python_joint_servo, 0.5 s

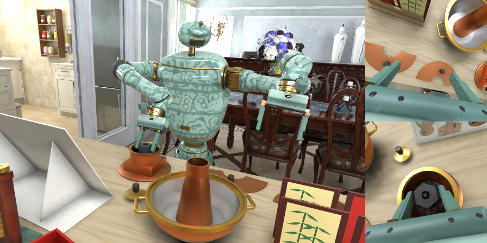R joints 110 2 -110 80 -139 78 -113, 633 36 870, 57 1 -82, 1 -100 0, 55. L joints 95 64 -59 76 119 -113 50, 600 487 1003, 33 -8 -94, 6 -99 11, 110. Torso joints 223. Base. Camera 1391 497 1234, -89 -37 -28, -40 92 5
right.servo_j([1.921, 0.033, -1.925, 1.396, -2.423, 1.366, -1.980])
right.gripper.move(0.055)
left.servo_j([1.667, 1.125, -1.022, 1.318, 2.079, -1.976, 0.879])
left.gripper.move(0.110)
torso.move(0.223)
base.move(0.000, 0.000, 0.000)

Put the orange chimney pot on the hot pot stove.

right.servo_j([1.923, 0.033, -1.924, 1.398, -2.423, 1.367, -1.981])
left.servo_j([1.767, 0.983, -1.088, 1.233, 1.985, -2.013, 0.911])
